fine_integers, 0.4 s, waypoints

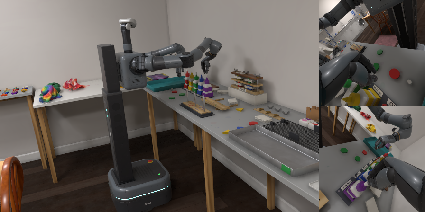R 606 -114 200, 0 -1 -100, -24 97 -1, 0, tips 16 42 123, 24 53 125, 6 53 123, -13 41 61. L 507 178 146, -1 0 -100, 48 88 0, 5, tips 17 -34 124, 24 -55 124, 6 -57 125, -13 -41 58. Base. Camera -481 -2172 669, 30 91 -29, 93 -34 -10
60634,-11401,19972,-3846,31153,-108,0,1640,4170,12330,2399,5280,12470,560,5330,12331,-1332,4132,6099,50678,17839,14559,-7775,-30384,13,498,1722,-3441,12353,2417,-5458,12443,560,-5718,12459,-1338,-4124,5792,0,0,0

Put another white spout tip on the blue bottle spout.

60635,-11417,19980,-3848,31159,-90,0,1688,4471,12246,2400,4901,12338,560,5256,12315,-1318,4092,6119,58526,15660,19579,-5274,-31025,-69,0,1816,-4374,12075,2418,-5035,12275,560,-5170,12210,-1332,-4173,5739,0,0,-3
